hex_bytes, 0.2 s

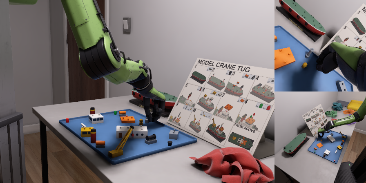R 68 356 1132, 1 100 0, 75 -1 66, 5, tips 15 36 124, 23 57 126, 7 55 125, -10 41 61. Base. Camera 397, 1 22 98, 100 -2 0

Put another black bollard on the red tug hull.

8D097D6C47D57F081FFFF8008008008008008008008008008008007ED800800800
